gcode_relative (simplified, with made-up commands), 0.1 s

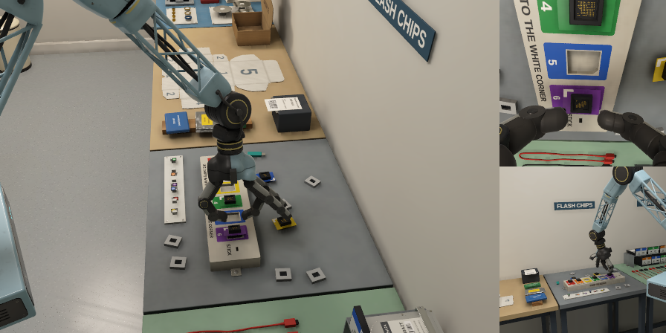R 640 -31 75, -9 -28 -96, 93 -38 2, 33, tips 0 -29 158, 30 124 157, 0 27 160, -30 125 157. Camera 258 -768 899, 39 68 -62, 87 -49 1

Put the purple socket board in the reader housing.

G91 G1 X-0.5 Y-2.0 Z-6.4 A0.0 B0.0 C0.0 S32.1
M100 (thumb) 0.0 0.9 -0.1
M100 (middle) 0.0 -1.1 -0.4
